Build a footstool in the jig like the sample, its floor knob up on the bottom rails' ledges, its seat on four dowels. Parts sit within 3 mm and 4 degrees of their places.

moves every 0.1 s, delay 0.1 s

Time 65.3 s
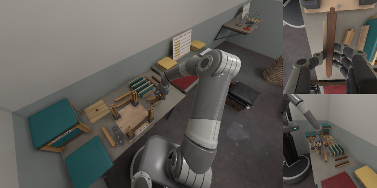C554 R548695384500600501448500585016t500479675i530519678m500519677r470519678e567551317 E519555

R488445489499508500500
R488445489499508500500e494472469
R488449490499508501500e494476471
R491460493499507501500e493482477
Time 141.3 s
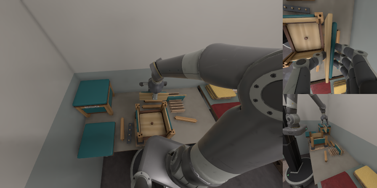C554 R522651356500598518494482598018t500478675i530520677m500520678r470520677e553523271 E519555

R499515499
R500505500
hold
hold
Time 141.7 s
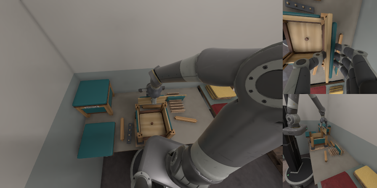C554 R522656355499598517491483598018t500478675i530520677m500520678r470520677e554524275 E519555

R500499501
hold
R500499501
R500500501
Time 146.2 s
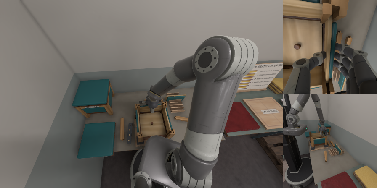C554 R522692355498598518491482598021t500477676i530521678m500521678r470521678e550537304 E519555

Rt500497500i500503500m500503500r500503500
R500498500t500496500i500504500m500504500r500504500
R500492499t500487500i500512500m500512500r500512500
R500484500t500485500i500515500m500515500r500515500
R502475502
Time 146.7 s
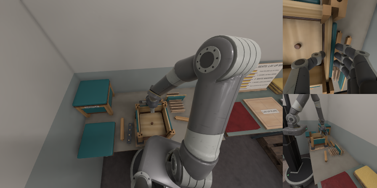C554 R522690355498598518491482598036t500469676i530529678m500529678r470528678e552535301 E519555

R505471508
R513476524499501500500
R522486540
R528501547
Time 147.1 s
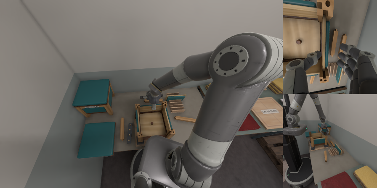C554 R526679363499598518492482598055t500460676i530538678m500538678r470538678e560534298 E519555

R532511546e525522527
R536516541e526524526
R540518538501501500500e524524523
R543520534e524524519
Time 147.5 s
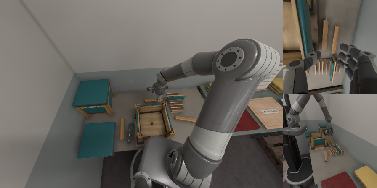C554 R540684381498599517492483598055t500460676i530538678m500538678r470538678e571545309 E519555

R545520530e525524515
R549519525501501500500e526523511
R551518520e527521508
R553518515e528520505
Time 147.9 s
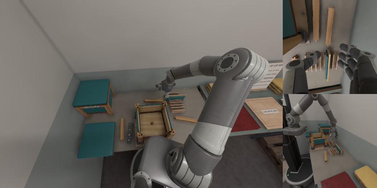C554 R564693395498599517493483598055t500460676i530538678m500538678r470538678e583556315 E519555

R554518510501501499500e528520501
R553517506
R550516502
R540512500
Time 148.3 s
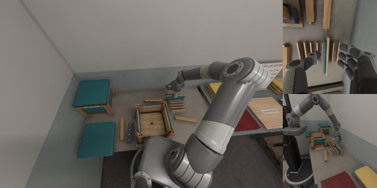C554 R584700398499598517494483598055t500460676i530538678m500538678r470538678e596565314 E519555

R527508499
R513503499
R504501499
hold
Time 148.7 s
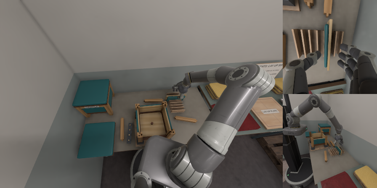C554 R595703397499598518494482598055t500460676i530538678m500538678r470538678e600567313 E519555

hold
R499510499502500500500t500504500i500496500m500496500r500496500
R500521499504500500500t500512500i500488500m500488500r500489500
R500526499r500489500
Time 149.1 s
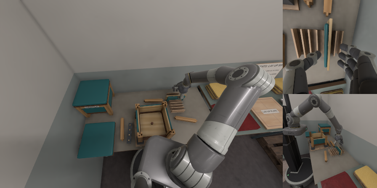C554 R595706397499598520494480598052t500461676i530537678m500537678r470536678e600569315 E519555

R501525500t500512500i500488500m500488500r500489500
R500519500t500512500i500488500m500488500r500489500
R500513499t500502500i500500501m500500501r500501500
R500506500t500508498i500496499m500496499r500496499
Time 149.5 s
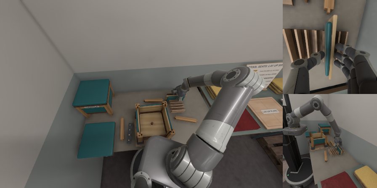C554 R595716397499598521494479598024t500475676i530522678m500522678r470523678e600574318 E519555

R500502500t500517493i500491497m500491497r500491497
Rt500528487i500484494m500483494r500483495
Rt500527487i500484494m500484494r500485495
Ri500485495
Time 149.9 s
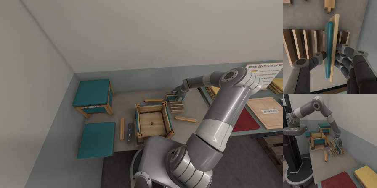C554 R595717397499598521494479598018t500479674i530520677m500520677r470520677e600574318 E519555

Rr500487496
Ri500486495
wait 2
R500490500
R500479500
R500473499
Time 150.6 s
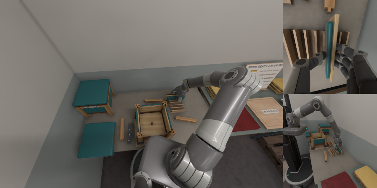C554 R595714397499598521494479598018t500479674i530520677m500520677r470520677e599571316 E519555

R500471499
R502463495500502501500e503478481
R504455489500504501500e502471474
R509450479500506500500e497465468
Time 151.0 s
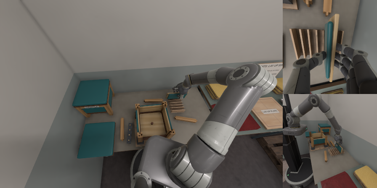C554 R595700395499598522496478598018t500479674i530520677m500520677r470520677e599561308 E519555

R512449471499508500500
R515451465499510500500
R517453460499511501500
R518455458499512501500
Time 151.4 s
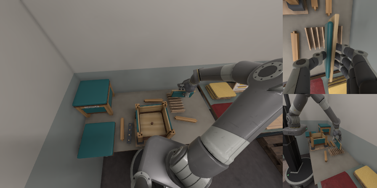C554 R602675380503598522511478597018t500479674i530520677m500520677r470520677e595543290 E519555

R517456459498512501500
R516457460498512501500
R516459462498511500500
R514467469499509500500
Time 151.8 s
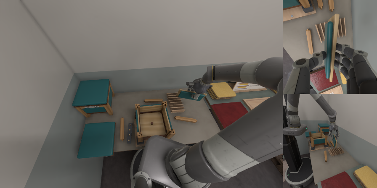C554 R608658364506598520526479594018t500479674i530520677m500520677r470520677e584530272 E519555

R510476478499507501500
R505488489
hold
hold
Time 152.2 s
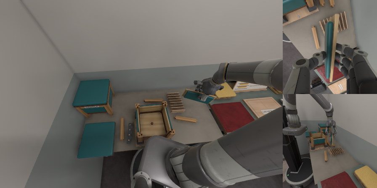C554 R612650356507598519534480592018t500479674i530520677m500520677r470520677e579527266 E519555

hold
hold
Rt500526488m500486495r500486495 B498500503
B493500512
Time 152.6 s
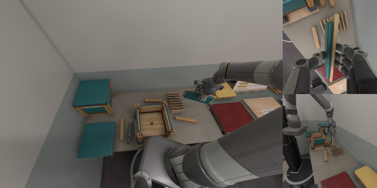C554 R612650357506598518533481592018t500479674i530520677m500520677r470520677e579527266 E519555

B487500525
B480499538
R498498499 B473499550
B468498559
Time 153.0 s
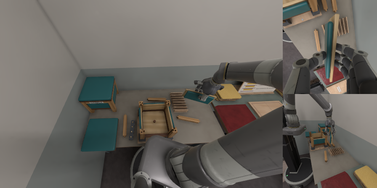C554 R612650356506598518533481592018t500479674i530520677m500520677r470520677e577527265 E519555

R499499499 B464498566
B461497571
B459497574
R499499499 B458497573
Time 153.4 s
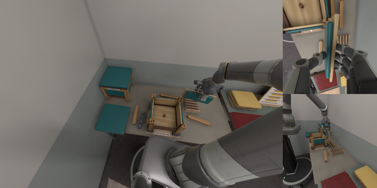C554 R611650357506598518533481592018t500479674i530520677m500520677r470520677e579527267 E519555

B459497571
B462498568
B466498561
B471498554
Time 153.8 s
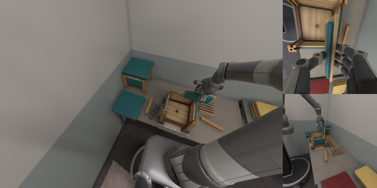C554 R611650357507598518533481592018t500479674i530520677m500520677r470520677e577527266 E519555

B476499543
B483499530
R502500500 B490499518
R502500501 B496499509
